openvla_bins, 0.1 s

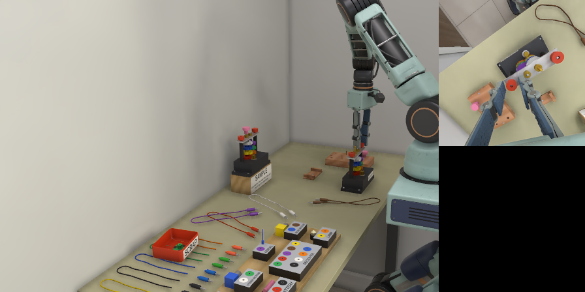R 485 -18 1775, 4 95 31, -75 24 -62, 31. Base. Camera 1358, -5 -95 -31

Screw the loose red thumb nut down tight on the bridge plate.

128 128 128 126 89 114 57 128 128 128
